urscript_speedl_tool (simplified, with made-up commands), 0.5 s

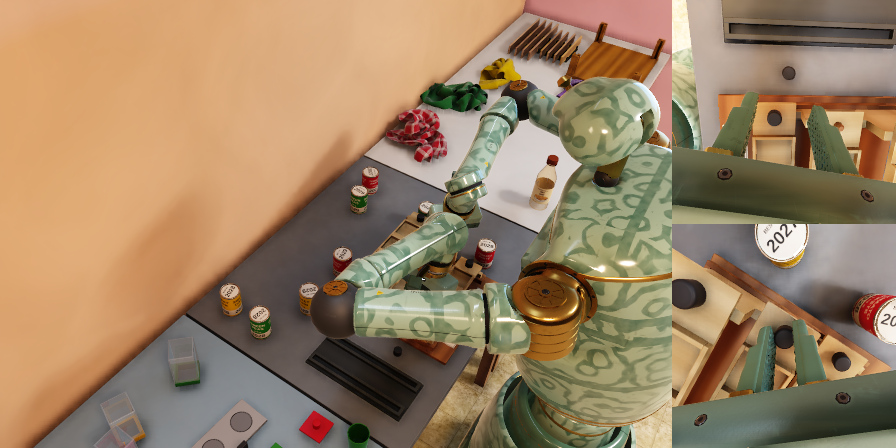R 280 1048 1039, -4 97 25, 99 0 16, 17. L 180 1020 790, -18 97 -17, -68 0 73, 46. Base. Camera 1142, 1 70 72, 100 -2 0

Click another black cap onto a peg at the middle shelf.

right: speedl(in_tool([-0.002, 0.000, 0.011, 0.00, 0.00, 0.00]), a=5)
right: rq_move(255)
left: speedl(in_tool([0.000, 0.000, 0.000, 0.00, 0.00, 0.00]), a=5)
left: rq_move(149)
set_base([0.000, 0.000, 0.000])
